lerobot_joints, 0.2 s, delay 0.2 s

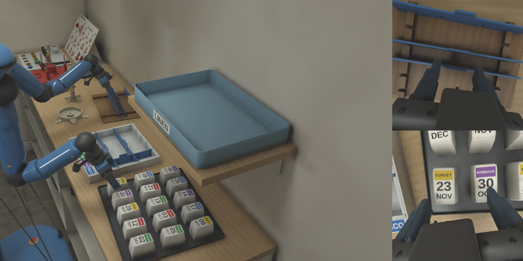R joints 30 -7 135 12 -107 -24, 397 -349 110, 39 0 -92, -1 -100 0, 94. L joints 21 30 80 12 -88 -26, 666 394 98, 43 -6 -90, -13 -99 0, 55. Torso joints 712. Base. Camera 21 -1544 1141, 45 71 -54, 86 -51 6
{"right_j1.pos": 30.1, "right_j2.pos": -7.1, "right_j3.pos": 134.7, "right_j4.pos": 11.8, "right_j5.pos": -107.2, "right_j6.pos": -24.3, "right_grip.pos": 100, "left_j1.pos": 21.2, "left_j2.pos": 30.4, "left_j3.pos": 80.4, "left_j4.pos": 12.1, "left_j5.pos": -87.7, "left_j6.pos": -26.5, "left_grip.pos": 59, "t1.pos": 711.6, "forward.pos": 0.0, "left.pos": 0.0, "turn_left.pos": 0.0}

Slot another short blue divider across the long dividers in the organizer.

{"right_j1.pos": 30.1, "right_j2.pos": -7.0, "right_j3.pos": 134.7, "right_j4.pos": 11.8, "right_j5.pos": -107.2, "right_j6.pos": -24.3, "right_grip.pos": 100, "left_j1.pos": 21.1, "left_j2.pos": 29.8, "left_j3.pos": 79.0, "left_j4.pos": 12.1, "left_j5.pos": -85.8, "left_j6.pos": -26.9, "left_grip.pos": 59, "t1.pos": 711.5, "forward.pos": 0.0, "left.pos": 0.0, "turn_left.pos": 0.0}
